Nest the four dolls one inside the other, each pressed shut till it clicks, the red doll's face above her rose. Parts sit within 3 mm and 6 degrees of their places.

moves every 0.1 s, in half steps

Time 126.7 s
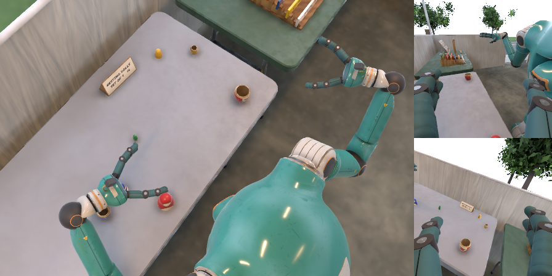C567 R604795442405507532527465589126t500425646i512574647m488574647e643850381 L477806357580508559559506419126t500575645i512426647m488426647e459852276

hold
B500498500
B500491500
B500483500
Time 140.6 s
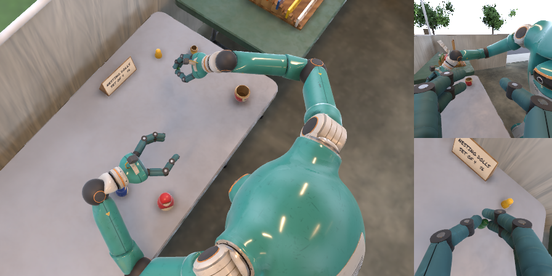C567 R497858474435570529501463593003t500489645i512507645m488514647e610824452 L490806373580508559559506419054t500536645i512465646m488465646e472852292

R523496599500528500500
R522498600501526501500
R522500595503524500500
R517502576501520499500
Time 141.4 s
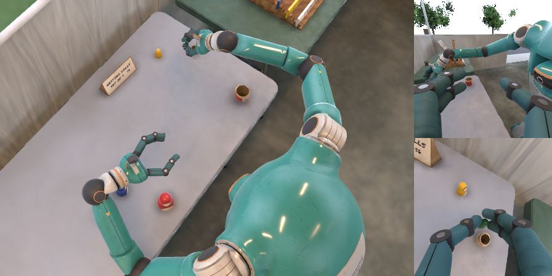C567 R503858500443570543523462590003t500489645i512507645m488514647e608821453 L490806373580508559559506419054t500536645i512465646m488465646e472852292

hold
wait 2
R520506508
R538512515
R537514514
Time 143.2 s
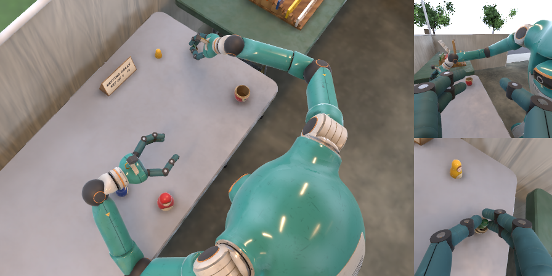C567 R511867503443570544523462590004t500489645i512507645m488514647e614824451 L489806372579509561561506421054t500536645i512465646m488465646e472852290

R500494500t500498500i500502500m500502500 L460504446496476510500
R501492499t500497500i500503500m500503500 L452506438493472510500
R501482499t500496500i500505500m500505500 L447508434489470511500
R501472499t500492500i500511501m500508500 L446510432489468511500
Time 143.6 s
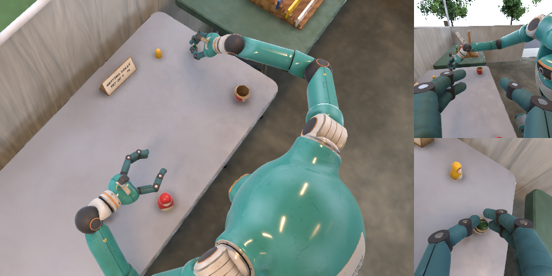C567 R511865503443570544523462590009t500486645i512509645m488517647e615823452 L478808359564518575575507434054t500536645i512465646m488465646e471851274

R497454497t500491500i500512501 L447510431489468511500
R489442494t500493500i500510501m500504500 L449510432490468510500
R469448492500498503500t500496500 L449512435489468509500
R446468486497498506500i500503500 L446512435486468509500
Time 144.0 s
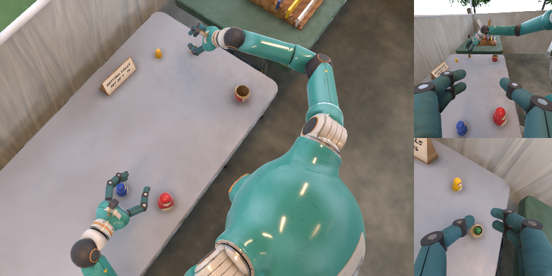C567 R508854502442569543522462590027t500478645i512521647m488522647e613819454 L466810345542529586588509454054t500536645i512465646m488465646e475848257

R432494483497498506500 L446512435486470509500
R424514481497498506500 L446512435487470507500e522490452
R424530481497496506500 L449512435486468506500e522490455
R428536482497496506500 L449512435484468504500
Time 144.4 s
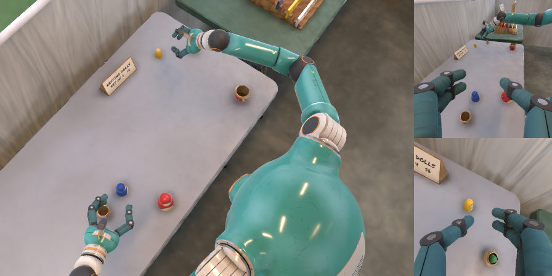C567 R494855498439568541522465591028t500477645i512522646m488522647e599824453 L455813332522539590596510472054t500536645i512465646m488465646e480846246

R446534486499498504500 L447512437484468504500
R465526490499498504500 L447510437486468503500
R483514497 L446510435486468503500
R496506499 L449510438486468503500
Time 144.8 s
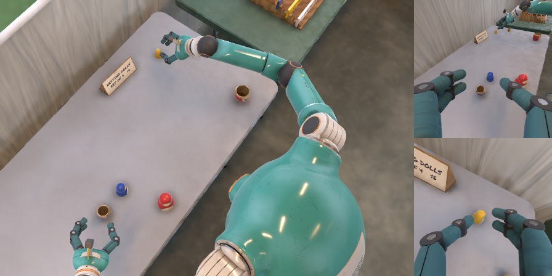C567 R483862495436567538521467592028t500477645i512522646m488522647e592827451 L442816316497550586599511498054t500536645i512465646m488465646e484842237

L459506451487474501500
L472502466492484500500
L486502483496492499500
hold
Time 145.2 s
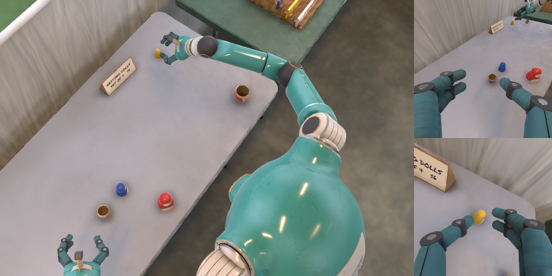C567 R483862495436567539521467592028t500477645i512522646m488522647e592827451 L435817308485556582599511510054t500536645i512465646m488465646e486839233

hold
hold
R489516506
R476532510
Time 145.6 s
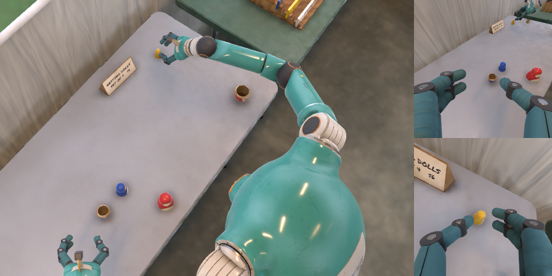C567 R481864496436567538521467592028t500477645i512522646m488522647e591828451 L435817307485556582599511511054t500536645i512465646m488465646e486839233

R475536511
R480530511
R486524509
R492514506
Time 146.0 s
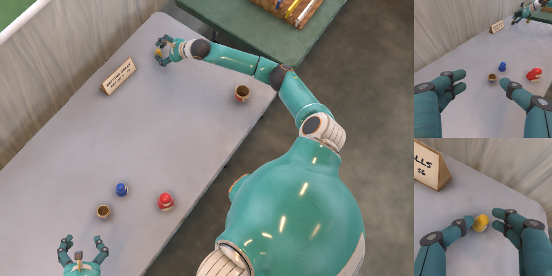C567 R477870498436567538521467592028t500477645i512522646m488522647e585829449 L435817308485556582599511511054t500536645i512465646m488465646e486839233

R494506503
hold
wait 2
Rt500505500i500495500m500494500
hold
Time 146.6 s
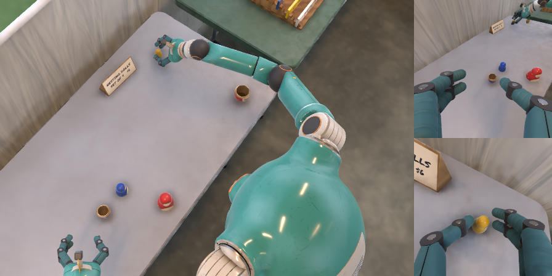C567 R477871498436567539521467592026t500478645i512522646m488522647e584829448 L435817308485556582599511510054t500536645i512465646m488465646e486839233

Rm500494500
Rt500505500i500495500m500494499
Ri500495500m500494500
Rt500499500i500495500m500499500
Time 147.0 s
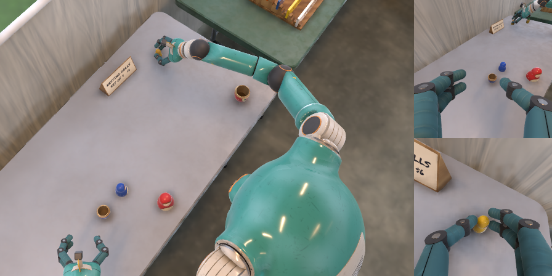C567 R477871498436567539521467592015t500483646i512515647m488516647e584829448 L435817308485556582599511511054t500536645i512465646m488465646e486839233

Rt500499500i500495500
Ri500495500
Ri500495500
Ri500495500
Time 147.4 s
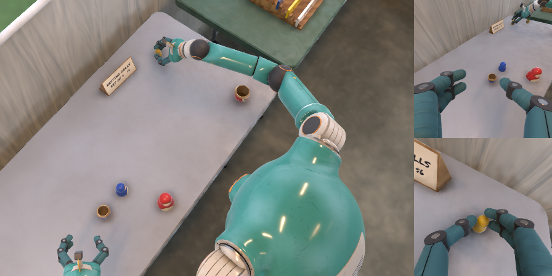C567 R477871498436567539521467592014t500482646i512510647m488516647e584829448 L435817308485556582599511511054t500536645i512465646m488465646e486839233

Ri500495500
Rt500503499i500498499m500497499
Rt500508497i500496498m500493498
Rt500511496i500495497m500491497
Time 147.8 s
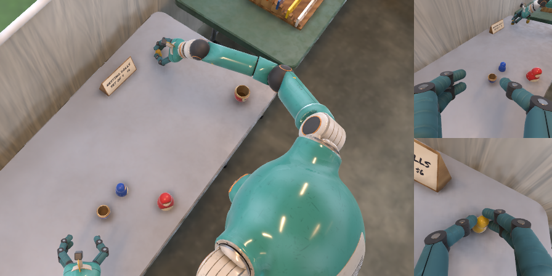C567 R477871498436567539521467592011t500483645i512507646m488515647e584829448 L435817308485556582599511511054t500536645i512465646m488465646e486839233

Rt500511496i500494497m500491497
hold
Rm500489496
Ri500498500m500488496
hold
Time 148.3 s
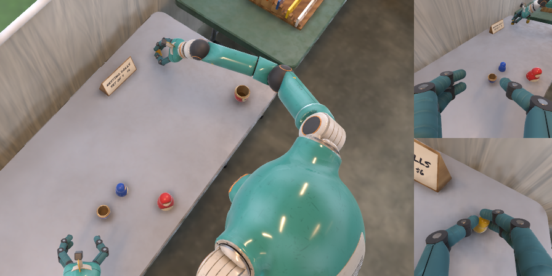C567 R477871498436567539521467592007t500485645i512503645m488515647e584829448 L435817308485556582599511511054t500536645i512465646m488465646e486839233

R503488500500502500500
R507464501
R525444506501504499500e526486511
R554436511501506499500
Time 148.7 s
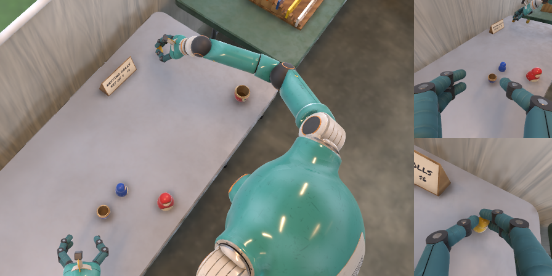C567 R480864499437567540523467591006t500485645i512503645m488515647e587827450 L435817308485556582599511510054t500536645i512465646m488465646e486839233

R578448518501508499500t500509497m500487495 L500500500
R592466524503508500500t500511496i500498499m500486494
R585486519501506499500t500512495i500497498m500485493
R564498515501504499500t500513494i500496498m500483493
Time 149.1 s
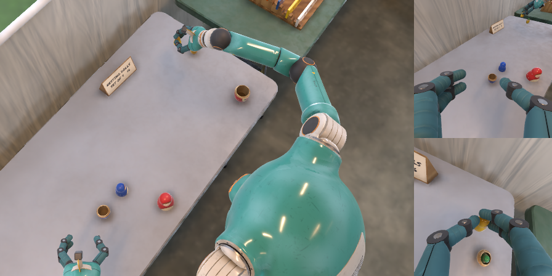C567 R498856503440566545528465589004t500487644i512502644m488514647e604823453 L435817308485556582599511510054t500536645i512465646m488465646e486839233

R538504510t500510496i500499500m500485494
Rt500507497i500503502m500487495
Rt500501500i500498500m500500501
R500500500t500496504i500502502m500505505
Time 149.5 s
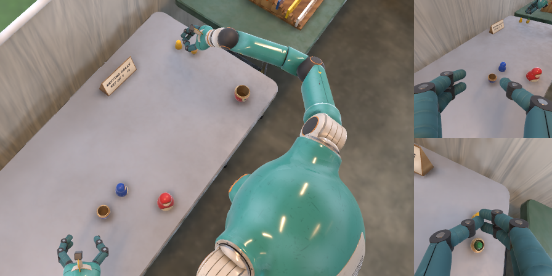C567 R503856505440566545529465589000t500493642i512502645m488503642e608822453 L435817308485556582599511511054t500536645i512465646m488465646e486839233

Rt500498504m500503504
Rt500500502m500500502
R500494500500502500500t500491500i500515500m500511500
R497482500499502501500t500486500i500519500m500516500
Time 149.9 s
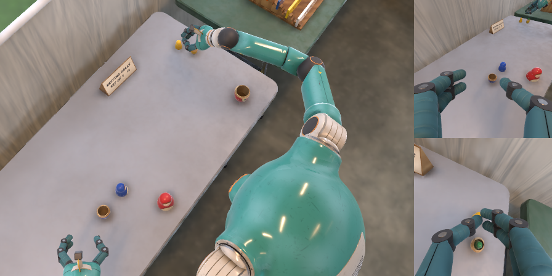C567 R503856505441567546529465589000t500489645i512506646m488508646e608822453 L435817308485556582599511511054t500536645i512465646m488465646e486839233

R494490500499502501500
R492522503497502500500
R492542503497502500500
R494536503499502501500
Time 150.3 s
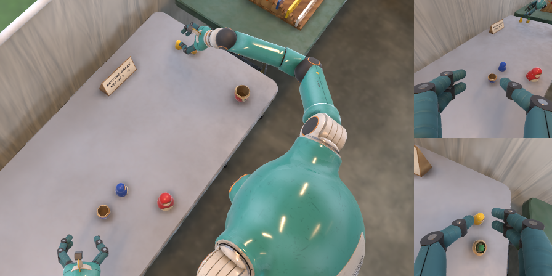C567 R502858505441567545530467589027t500477645i512522646m488522647e606824453 L435817308485556582599511511054t500536645i512465646m488465646e486839233

R499522501499502501500
R500510500
hold
hold
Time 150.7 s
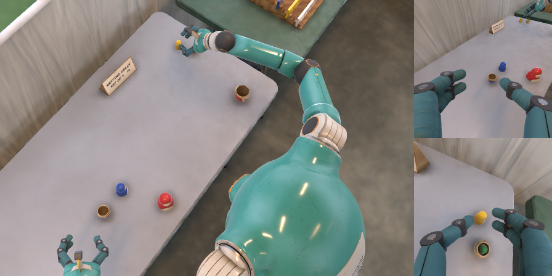C567 R501862505441567545532467589028t500477646i512522646m488522647e606825452 L435817308485556582599511511054t500536645i512465646m488465646e486839233

hold
R493516507
R485534516
R482538518
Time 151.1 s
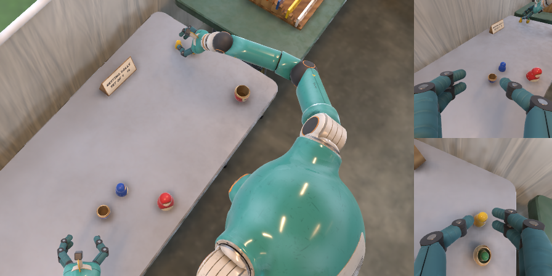C567 R499867507441567545532468589028t500477646i512522646m488522647e603827451 L435817308485556582599511511054t500536645i512465646m488465646e486839233

R485530516
R487522510
R492514506
R497508503
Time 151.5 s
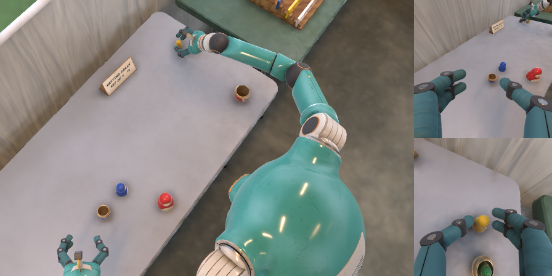C567 R497871509441567545532467589028t500477646i512522646m488522647e599828451 L435817308485556582599511511054t500536645i512465646m488465646e486839233

hold
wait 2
R497500500
R494502500
hold
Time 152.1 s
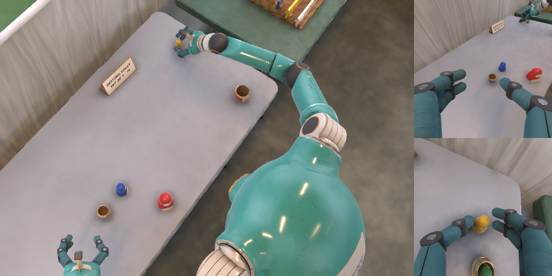C567 R496871509441567545532467589028t500477646i512522646m488522647e598828451 L435817308485556582599511511054t500536645i512465646m488465646e486839233

R500500500
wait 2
Rt500504500i500496500m500496500
Rt500505500i500495500m500495500
Rt500505500m500495500
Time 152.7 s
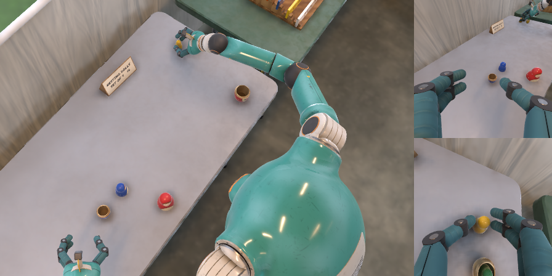C567 R496871509441567545532467589021t500480645i512519647m488519647e598828451 L435817308485556582599511511054t500536645i512465646m488465646e486839233

Rt500505500i500495500m500495500
Rt500505500i500495500m500495500
Rt500505500i500495500m500495500
Rt500499500i500495500m500500499
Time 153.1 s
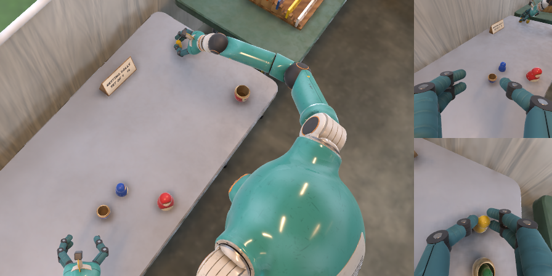C567 R496871509441567545532467589014t500484646i512514647m488517648e598828451 L435817308485556582599511511054t500536645i512465646m488465646e486839233

Ri500495500m500500499
Rt500499499i500495500
Ri500495500
Ri500495500
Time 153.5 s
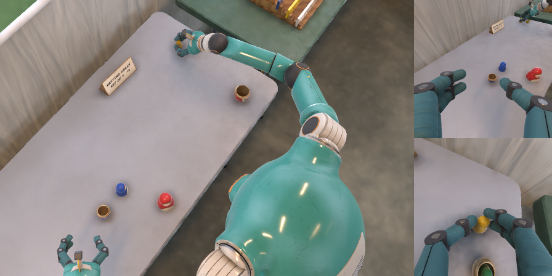C567 R496871509441567545532467589013t500482645i512508647m488517647e598828451 L435817308485556582599511511054t500536645i512465646m488465646e486839233

Rt500501500i500499500m500499500
Rt500506498i500497498m500496499
Rt500508497i500496497m500494498
Rt500508497i500495497m500494498
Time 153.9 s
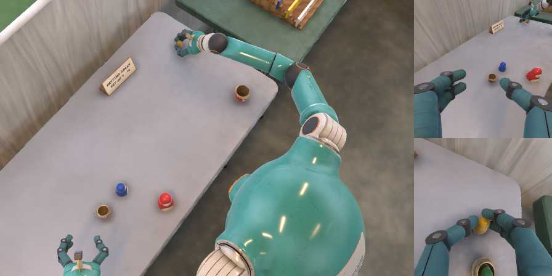C567 R496871509441567545532467589009t500485644i512505645m488517647e598828451 L435817308485556582599511511054t500536645i512465646m488465646e486839233

Rt500507497m500492497
Rt500508497i500497499m500490496
Ri500499500
Ri500499500m500489496
R500496500t500508497
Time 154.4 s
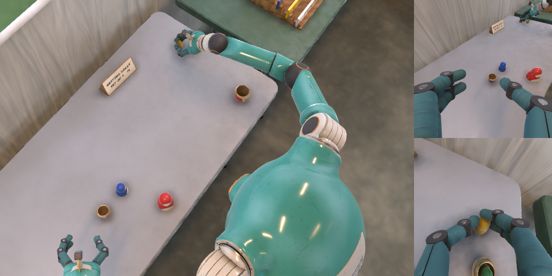C567 R496871509441567545532467589006t500486644i512503644m488516646e598828451 L435817308485556582599511511054t500536645i512465646m488465646e486839233

R501480499
R504458499
R513438496503498500500e520480511
R523430491504498499500e531476511
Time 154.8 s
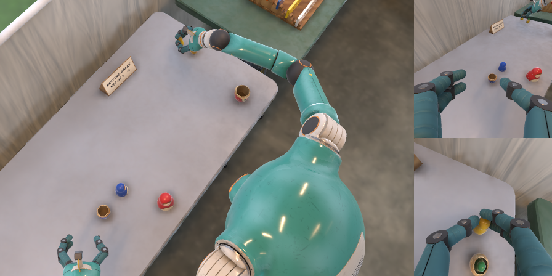C567 R497863509441566546531467589006t500486644i512503644m488516646e601825452 L435817308485556582599511511054t500536645i512465646m488465646e486839233

R531454489503498497500
R531482489501498499500
R518500493
Ri500500501m500488496
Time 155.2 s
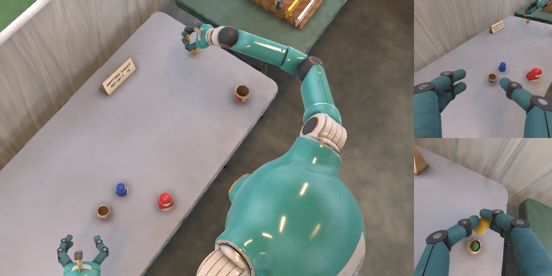C567 R503857507441566546530465589006t500486644i512503644m488516646e608822453 L435817308485556582599511510054t500536645i512465646m488465646e486839233

R500500500
hold
R504500499
R523504491500502506500
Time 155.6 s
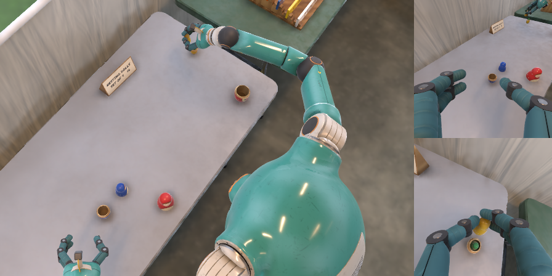C567 R504857507441566546530465589006t500486644i512503645m488517647e608822453 L435817308485556582599511511054t500536645i512465646m488465646e486839233

R540510483499506513500
R537512483
R524512490
R510518496m500487495
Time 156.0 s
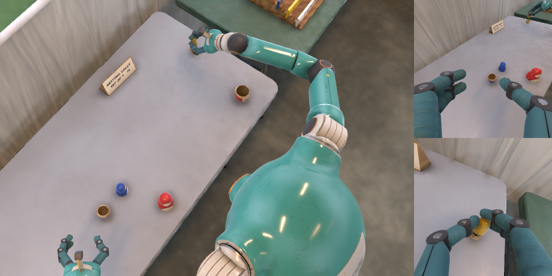C567 R511859504439563547534467588006t500486644i512503645m488517647e617824451 L435817308485556582599511510054t500536645i512465646m488465646e486839233

R504524499
R500520500
R500516500
R500512500
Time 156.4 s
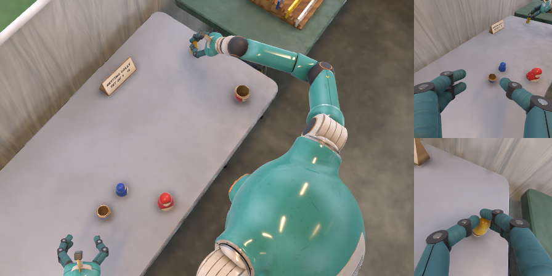C567 R511863504439563547534467588006t500486644i512503645m488516647e617826450 L435817308485556582599511511054t500536645i512465646m488465646e486839233

R500510500
R500512500
R500516500t500509497m500486494
R501520499500500500500t500510496i500498499m500485494
